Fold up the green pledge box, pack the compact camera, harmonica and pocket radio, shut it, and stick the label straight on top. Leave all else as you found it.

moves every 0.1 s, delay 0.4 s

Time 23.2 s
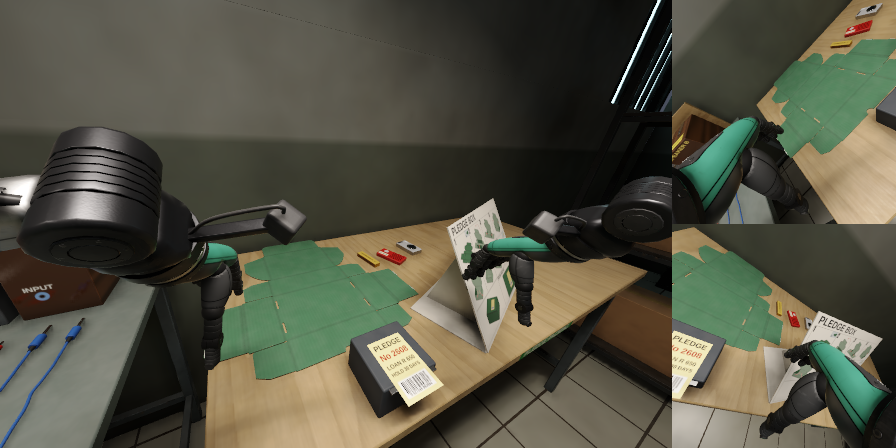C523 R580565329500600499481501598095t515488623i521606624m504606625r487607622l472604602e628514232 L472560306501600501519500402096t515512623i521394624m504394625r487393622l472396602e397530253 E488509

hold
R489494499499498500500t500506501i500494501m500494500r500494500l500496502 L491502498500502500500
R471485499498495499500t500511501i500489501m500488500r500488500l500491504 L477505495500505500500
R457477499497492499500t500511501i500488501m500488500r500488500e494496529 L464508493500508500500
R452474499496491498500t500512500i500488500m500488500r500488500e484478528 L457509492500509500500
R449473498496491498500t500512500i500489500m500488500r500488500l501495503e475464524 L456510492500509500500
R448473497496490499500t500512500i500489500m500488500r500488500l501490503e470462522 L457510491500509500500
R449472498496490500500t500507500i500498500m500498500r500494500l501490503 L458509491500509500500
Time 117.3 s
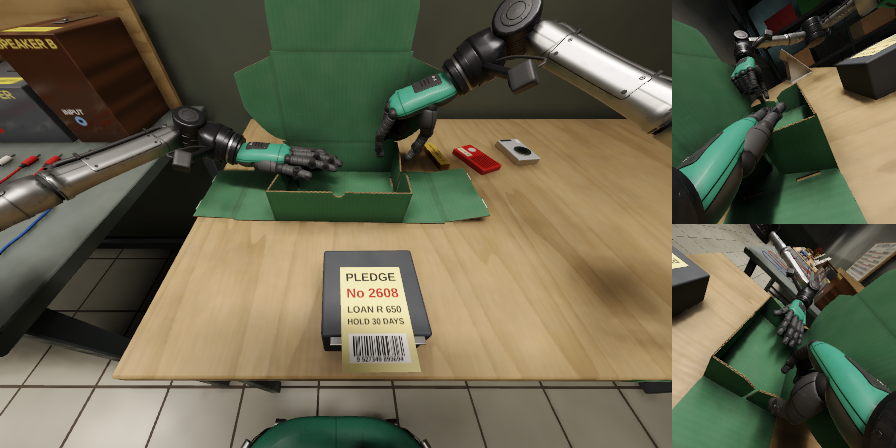C550 R535559344491599503401490503028t515517625i515576626m506544571r490541562l479539557e603533275 L486580337546588484411545490031t559398574i527357597m504347602r482355598l459373580e404544273 E500530

Lt502501500
Lt503501500l501504504
Lt503502500l501503504
Lt505502500l501503505
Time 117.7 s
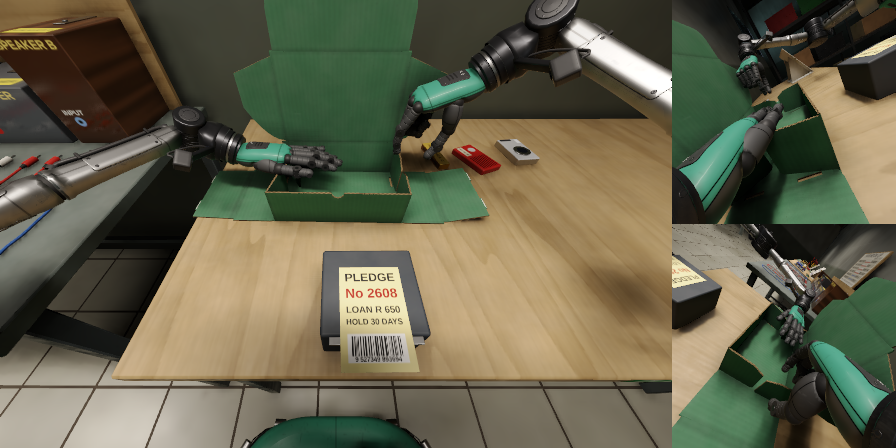C550 R542558342486599499401486502028t515517624i515577626m506544574r490541565l478539559e606534273 L486580337546587484411544490029t554396574i527357597m504347602r482355598l459370575e404544273 E500530

Rt500497501i500504501m500500504r500499501 Lt505502500l500501504
Rt500488501i501513501m499501520r500497512l501498505 Lt505502500l500501504
Rt500479500i504519500m498522541r498509538l501500525 Lt505502500l500502504
Rt500476498i505523497m498555544r497542553l497524546
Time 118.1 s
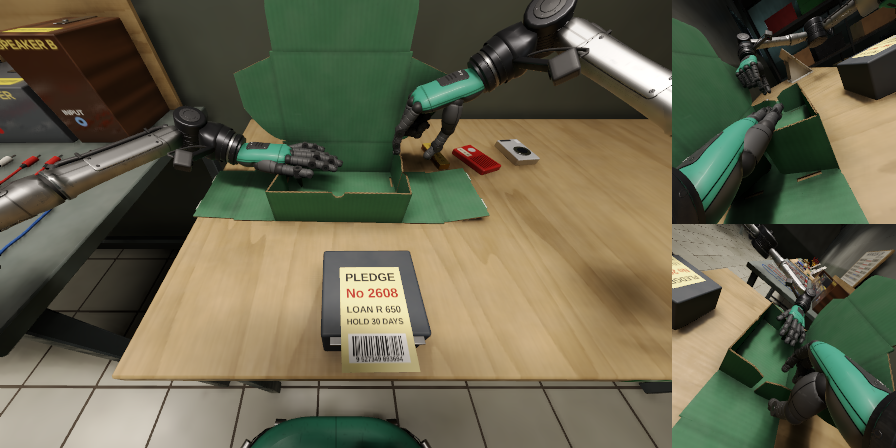C550 R542558342486599499401486502028t515517624i515577626m506544574r490541566l478539560e606534273 L486580337545588483411544490028t554395574i527357597m504347602r482355598l459373576e404544273 E500530

Rt500482497i503515497m499553528r496568540l492559538 Ll500502503
Rt500491498i502508498m500538509r499549517l492562515 Lt504502501
Rm500518500r501524500l496537497 Ll500502503
Rr501510498l500515494
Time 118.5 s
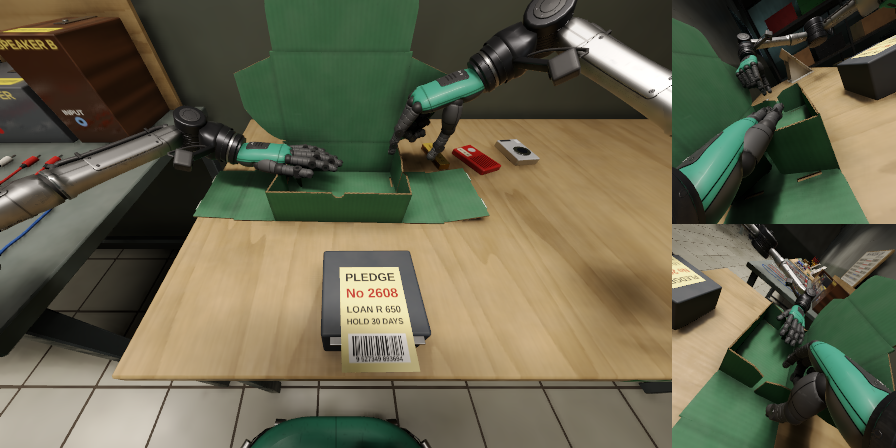C550 R542558342486599499401486502047t515505625i517590627m505546597r490538582l479537568e606534273 L486580337545588483411544490029t554396574i527357597m504347602r482355598l460374580e404544273 E500530

Rm500504499 Lt504502501l500502503
Ll500500501
Lt505502500l500501502
hold
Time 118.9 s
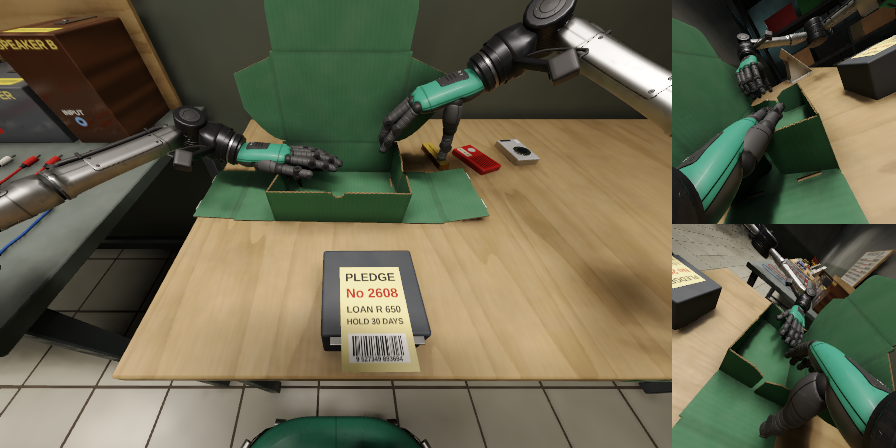C550 R542558342486599499401486502095t515488623i521605624m504603626r487599623l471599605e606534273 L486580337545588483411544490029t556396574i527357597m504347602r482355598l460376583e404544273 E500530

hold
hold
Lt503502500l499502502
Lt502501500
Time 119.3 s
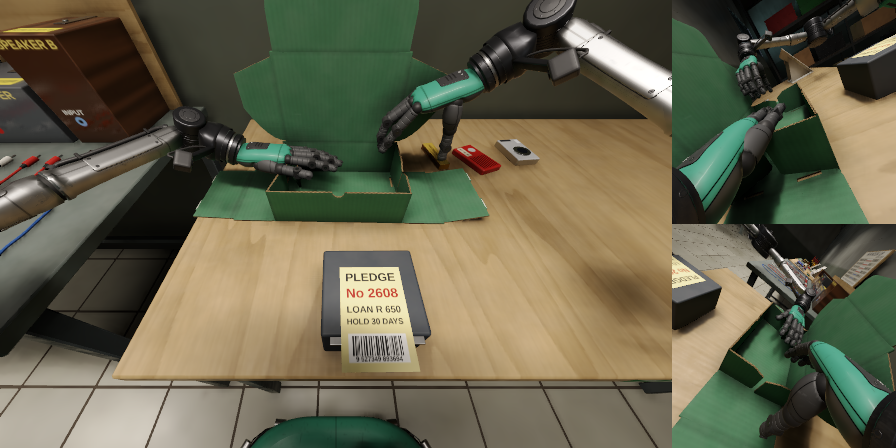C550 R542558342486599499401486502095t515488623i521606624m504607625r487607622l472604602e606534273 L486580337546588484411544490030t557397575i527357597m504347602r482355598l460376584e404544273 E500530

Lt502501499l499501501
R499502502
Lt503501500
L498521497t502501500
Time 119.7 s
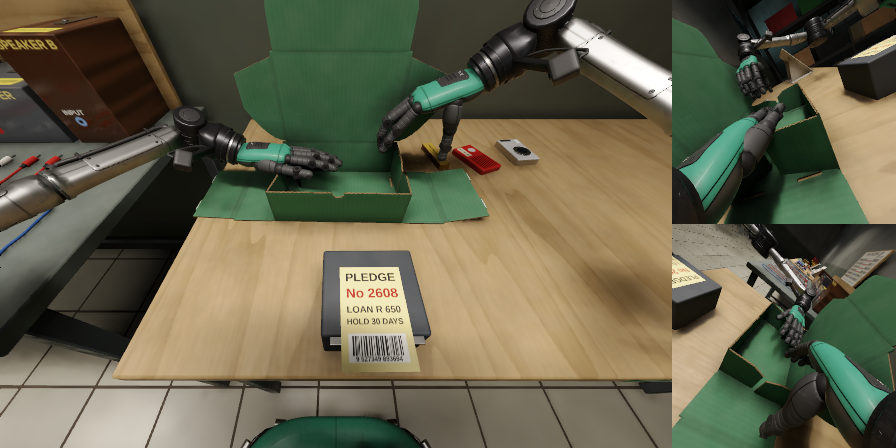C550 R542558342486599499401486502095t515488623i521606624m504607625r487607622l472604602e606534273 L486580338546588484411544490030t556397575i527357597m504347602r482355598l460378586e404544273 E500530

Lt502501500
Lt503502500l501500500
Lt504502500
hold
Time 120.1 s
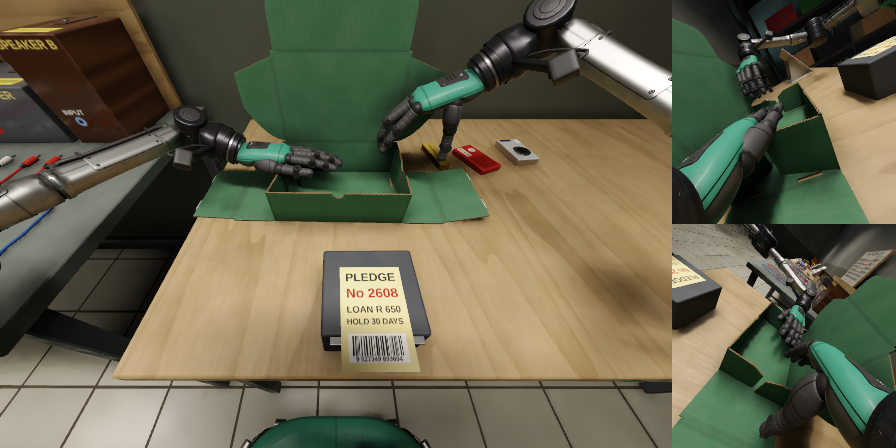C550 R542558342486599499401486502095t515488623i521606624m504607625r487607622l472604602e606534273 L486580337545588483411544490029t555396574i527357597m504347602r482355598l460377586e404544273 E500530

Lt505502501
Lt506502501l499501500
hold
Lt505502500
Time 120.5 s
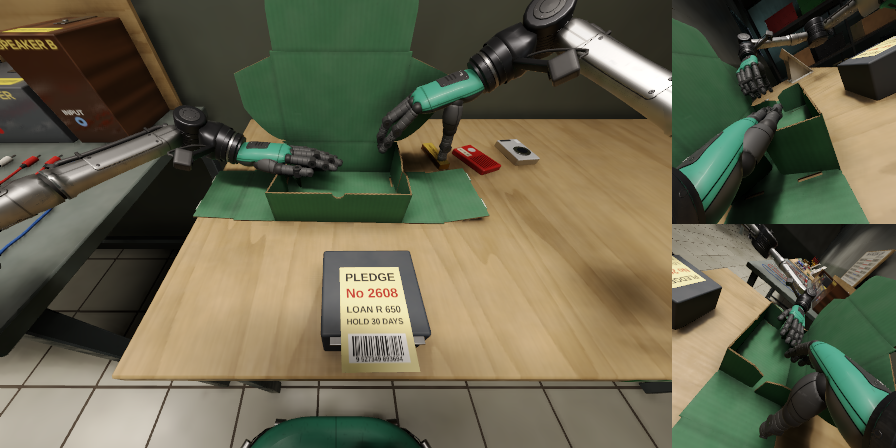C550 R542558342486599499401486502095t515488623i521606624m504607625r487607622l472604602e606534273 L486580338545588483411544490028t553395574i527357597m504347602r482355598l461377585e404544273 E500530

Lt505502500l500501501
hold
Lt504502500l500500501
Lt504502500
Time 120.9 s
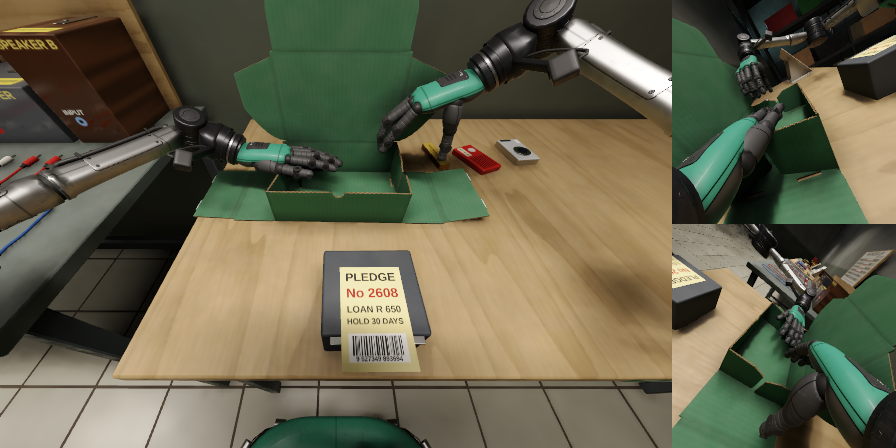C550 R542558342486599499401486502095t515488623i521606624m504607625r487607622l472604602e606534273 L486580337545588484411544490029t556396574i527357597m504347602r482355598l460378585e404544273 E500530

Lt503502500l500501502
Lt504502500l499501501
hold
Lt503501500l499500500
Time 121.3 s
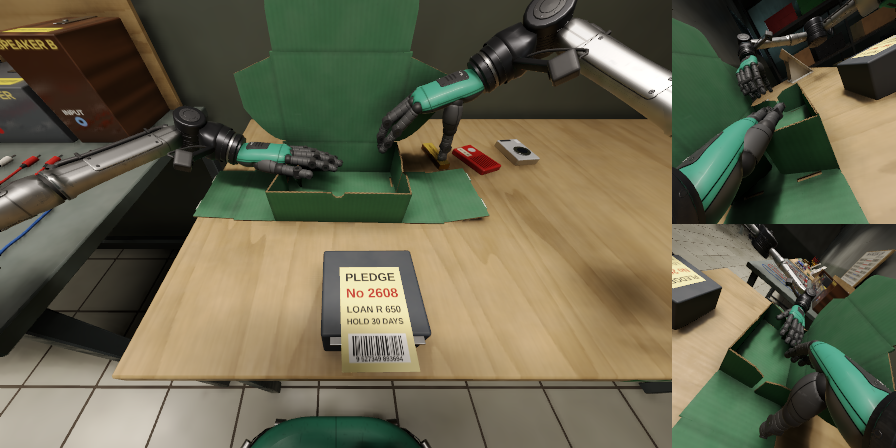C550 R542558342486599499401486502095t515488623i521606624m504607625r487607622l472604602e606534273 L486580337546587484411544490029t556396574i527357597m504347602r482355598l460377585e404544273 E500530

hold
Lt503501500
hold
Ll500501501
hold
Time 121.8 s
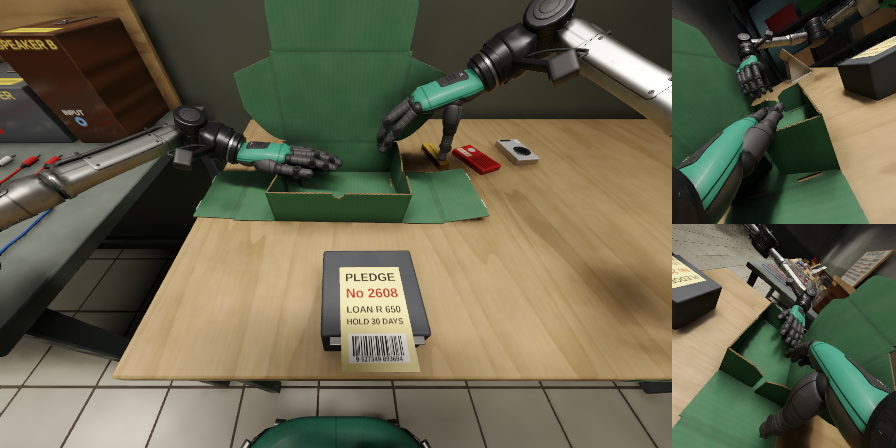C550 R542558342486599499401486502095t515488623i521606624m504607625r487607622l472604602e606534273 L486580337545588483411544490029t556396574i527357597m504347602r482355598l460377585e404544273 E500530

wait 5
Ll500500501
hold
hold
Ll501502503
Ll501503503
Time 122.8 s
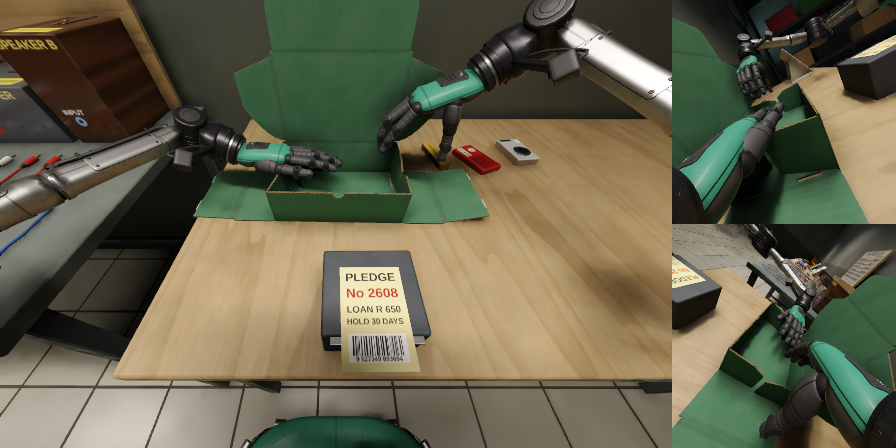C550 R542558342486599499401486502095t515488623i521606624m504607625r487607622l472604602e606534273 L486580337546588484411544490029t556396574i527357597m504347602r482355598l460377585e404544273 E500530

Ll501503503
Ll500502501
Ll499499498
Ll499498497
Lt503502501l499499499
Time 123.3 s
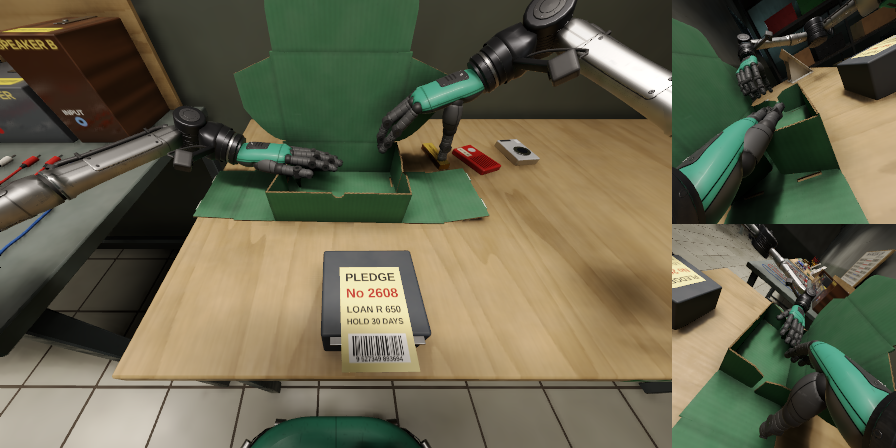C550 R542558342486599499401486502095t515488623i521606624m504607625r487607622l472604602e606534273 L486580337546588484411544490029t556396574i527357597m504347602r482355598l461379587e404544273 E500530

hold
Ll499500500
Ll499500500
hold
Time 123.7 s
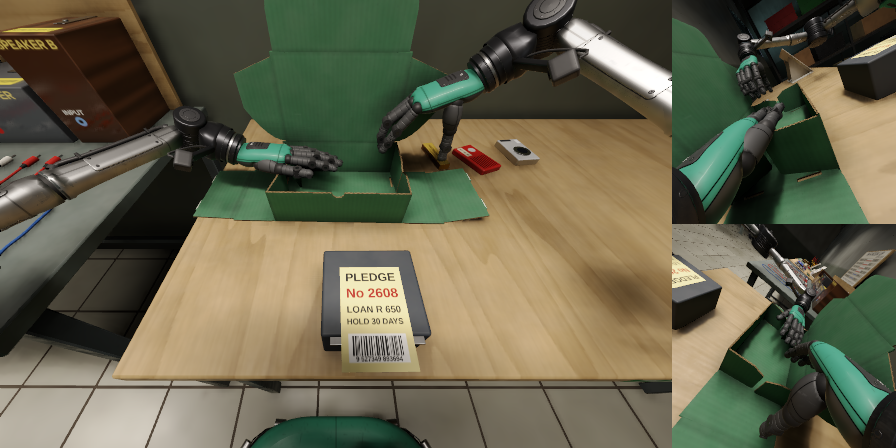C550 R542558342486599499401486502095t515488623i521606624m504607625r487607622l472604602e606534273 L486580337545588483411544490029t555396574i527357597m504347602r482355598l461377585e404544273 E500530

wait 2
Lt505502500l500501501
hold
Lt505502499l500501502
Lt504501499l500500501
hold
Ll500501501
Lt502501500l500502502
hold
Ll499500500
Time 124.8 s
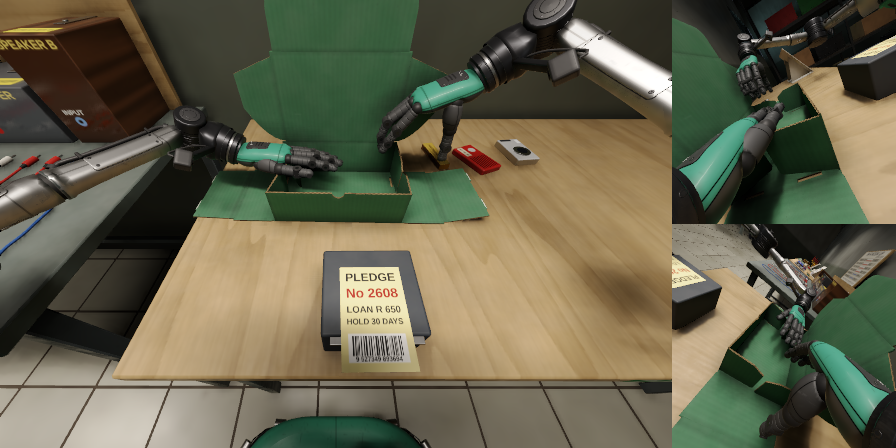C550 R542558342486599499401486502095t515488623i521606624m504607625r487607622l472604602e606534273 L486580337545588483411544490029t557396574i527357597m504347602r482355598l460377585e404544273 E500530

hold
hold
Lt504502501l500500499
hold
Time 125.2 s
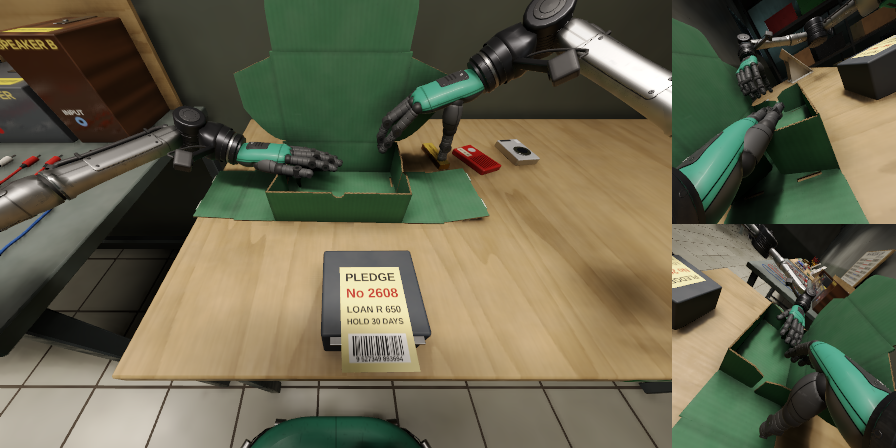C550 R542558342486599499401486502095t515488623i521606624m504607625r487607622l472604602e606534273 L486580337546588484411544490029t555395573i527357597m504347602r482355598l460378586e404544273 E500530

Lt503502501l500501500
Lt503502501l500501501
Ll500499500
Lt504502500
Ll500501502
Ll500501501
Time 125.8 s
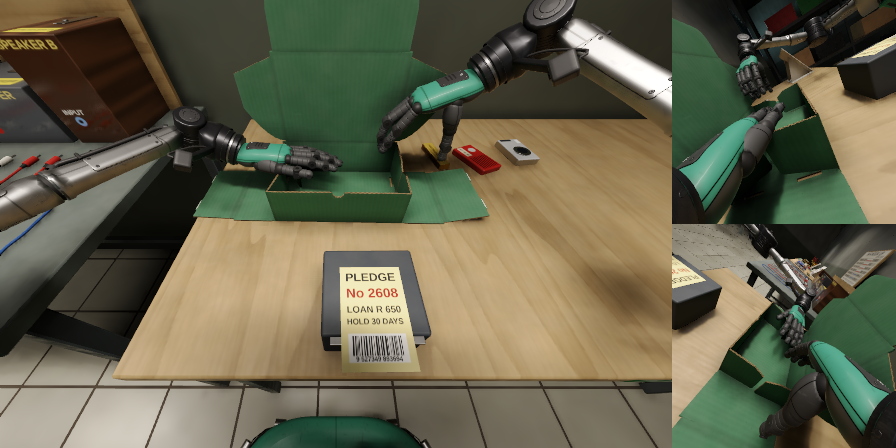C550 R542558342486599499401486502095t515488623i521606624m504607625r487607622l472604602e606534273 L486580337546588484411544490029t556396574i527357597m504347602r482355598l460377584e404544273 E500530

R507501502499500501500t500511501i500490501m500494500r500494500l500497502 Lt504501500l500501501
R521498501500500502500t500516501i500484501m500488500r500489500l500493504 Lt503501500
R533495500500500503500t500516501i500485501m500487500r500489500l500492504 Lt504501500l500502502
R538494499500500504500t500506500i500494500m500487500r500489500l500492504e515498487
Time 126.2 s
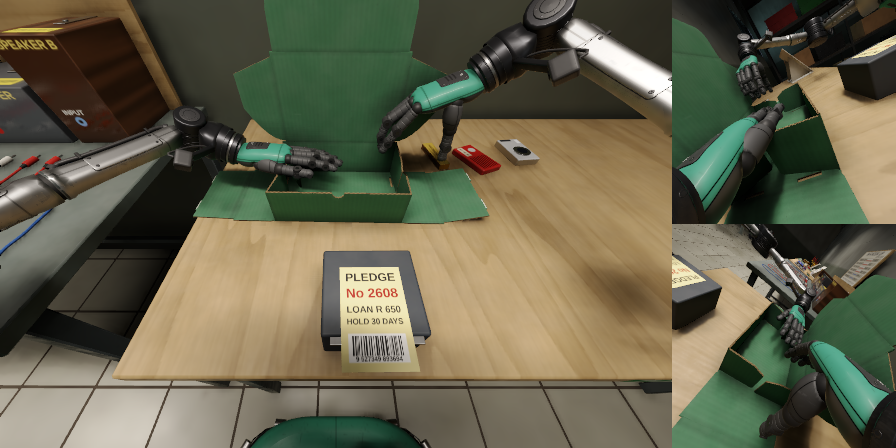C550 R542558342486599499401486502095t515488623i521606624m504607625r487607622l472604602e606534273 L486580337545588483411544490029t555396574i527357597m504347602r482355598l460376583e404544273 E500530

R540495499500500504500t500503500i500498500m500499500r500490500l501491503 Ll500502502
R540495499500500504500t500514500i500492500m500498500r500492500l501493502 Lt504502500
R539501500500500504500t500504500i500497500m500497500r500499500 Lt503501500
R536511500500500504500i500498500m500495500r500499500 Lt503501500
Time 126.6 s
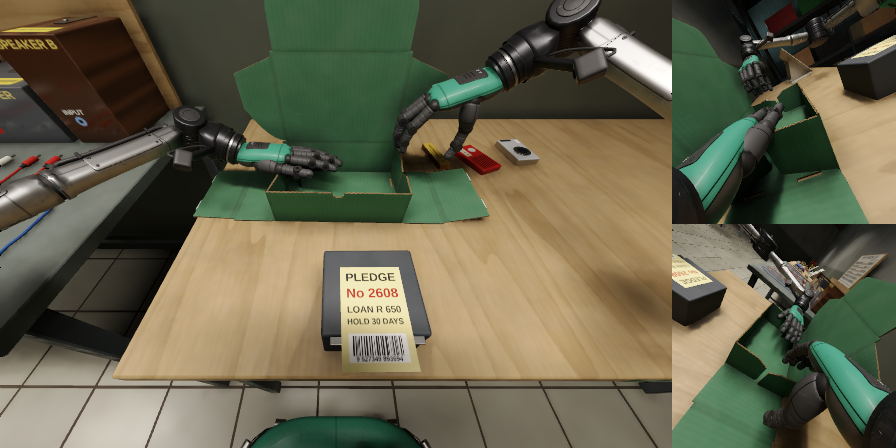C550 R549557342484599499401484502075t515503624i521591625m504596625r488597622l472598606e609534271 L486580337545588484411544490029t556396574i527357597m504347602r482355598l460376584e404544273 E500530

R529521500499500504500t500497500m500499500r500499500
R520529501499500503500t500498500m500497500
R513532502500500503500e504508494
R509529502500500502500 Lt503502500
